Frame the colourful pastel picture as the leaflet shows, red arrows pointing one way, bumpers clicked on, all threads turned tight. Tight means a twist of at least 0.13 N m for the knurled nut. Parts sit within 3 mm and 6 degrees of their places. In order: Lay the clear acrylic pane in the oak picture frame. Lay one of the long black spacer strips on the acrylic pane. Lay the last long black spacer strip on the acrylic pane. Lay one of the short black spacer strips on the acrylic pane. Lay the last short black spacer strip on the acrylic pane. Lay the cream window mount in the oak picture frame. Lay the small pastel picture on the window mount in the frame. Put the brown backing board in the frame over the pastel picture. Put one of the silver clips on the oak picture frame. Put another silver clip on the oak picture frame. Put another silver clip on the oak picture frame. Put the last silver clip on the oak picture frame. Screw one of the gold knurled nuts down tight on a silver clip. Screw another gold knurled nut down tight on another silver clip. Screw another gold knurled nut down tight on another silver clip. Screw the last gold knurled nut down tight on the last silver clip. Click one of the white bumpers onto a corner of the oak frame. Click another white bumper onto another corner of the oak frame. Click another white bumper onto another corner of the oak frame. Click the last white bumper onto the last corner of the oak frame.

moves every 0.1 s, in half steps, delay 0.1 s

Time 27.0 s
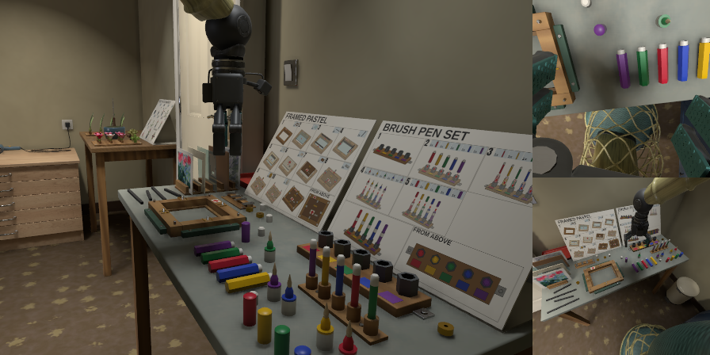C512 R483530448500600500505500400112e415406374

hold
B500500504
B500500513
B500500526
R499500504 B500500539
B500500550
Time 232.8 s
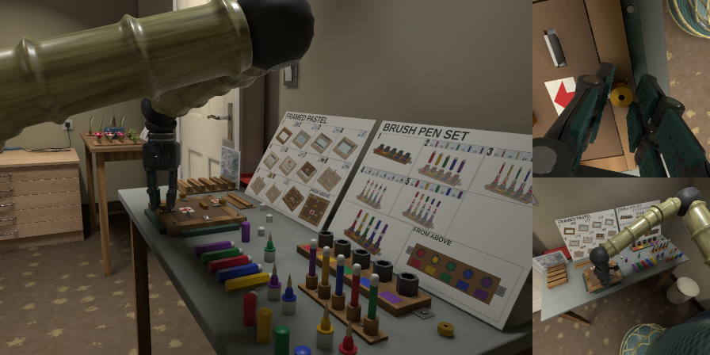C512 R438570492500600500401500484018e503481396

R500500500
hold
R500500500500508500500
R500500500500542500500e498494500
R500500500500580500500e496486501
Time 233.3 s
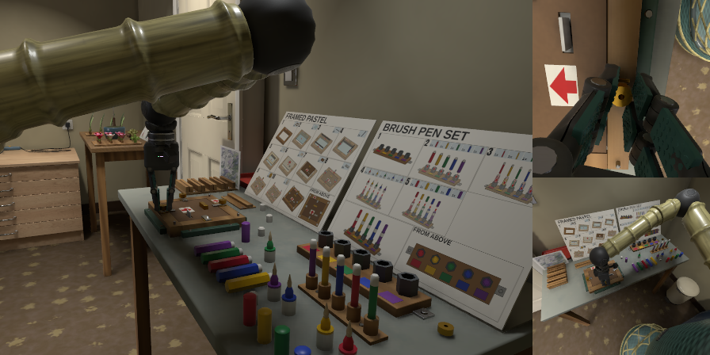C512 R438570492500600500401500490016e503481396

R500500500500598500500e494482501
R500500500500600500500e492480503
R500500500500600500500e490478504
R500500500500600500500e489476506
R500500500500600500500e489476506
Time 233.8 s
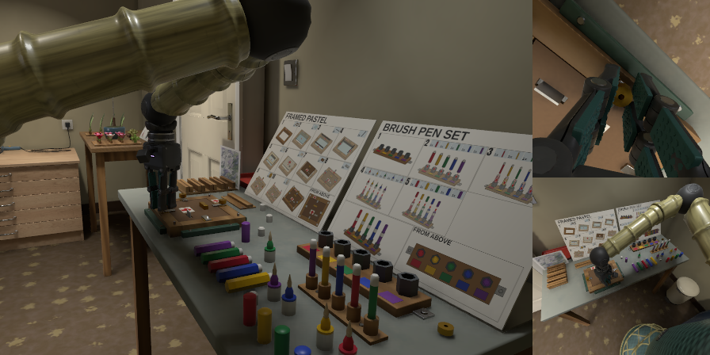C512 R438570492500600500434499575016e501475396

R500500500500600500500e489476506
R500500500500600500500e489476506
R500500500498600500500e489476506
R500500500498600500500e487474506
R500500500500602500500e486472504
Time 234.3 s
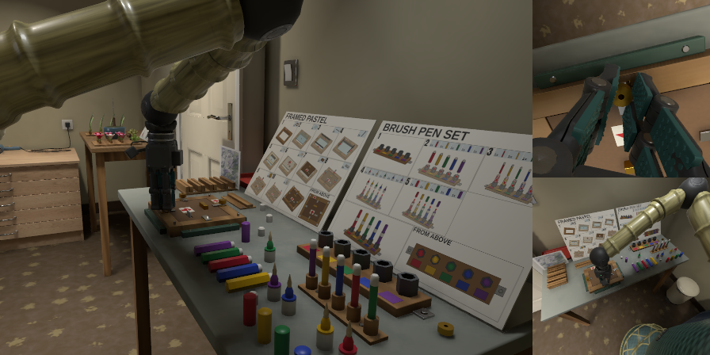C512 R438570492499600500524500597016e498468397

R498500500500600498500e487472506
R498500500500600498500
R498500500500602500500e483468507
R500500500500604500500
R500500500500604500500e479466509
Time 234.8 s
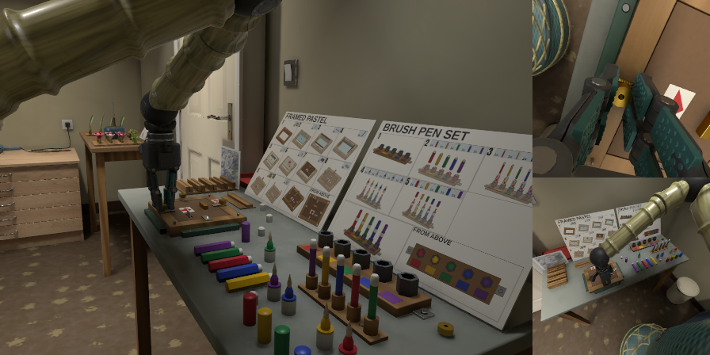C512 R438570492500600500594500534016e493459399

R498500500498604500500e481468509
R498500500500604500500e477464510
R498500500500604500500
R498500500500604500500e471460511
R498500500500606500500
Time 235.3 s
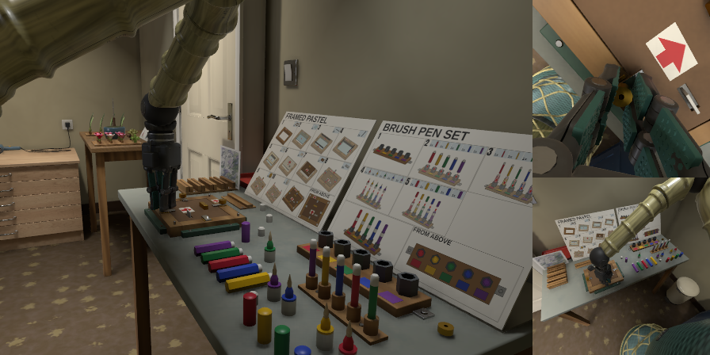C512 R438570492500600500579500439016e486449402

R500500500498606500500e464456514
R498500500498608500500e462456516
R498500500500610500500e456452517
R498500500500608498500e449448520
R498500500500594498500
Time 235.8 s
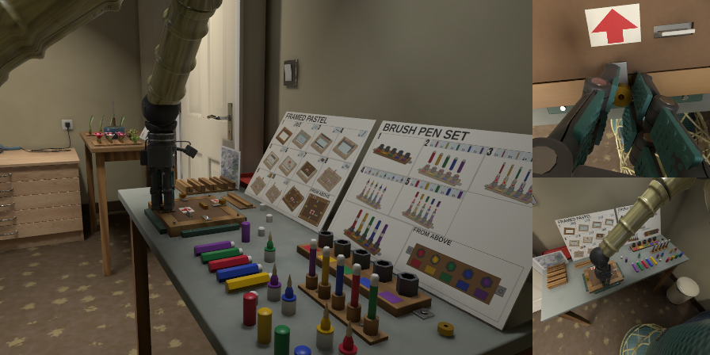C512 R438570492500600500488500401016e474436407

R500500500500554500500
hold
R500500500500502500500
hold
hold
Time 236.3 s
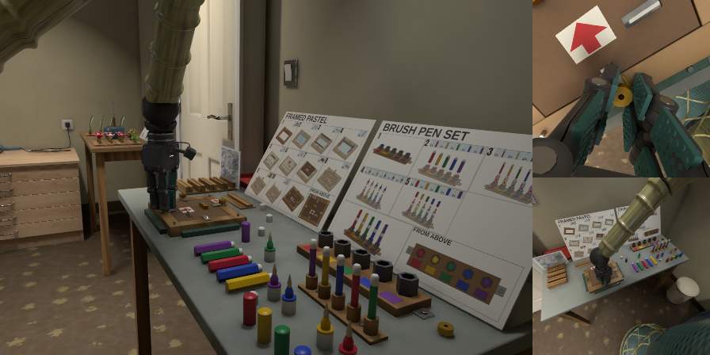C512 R438570492500600500464500407016e470432408

R500500500500500500510
R500500498500500500508
hold
R498498500
R498498502500484500500e514512496
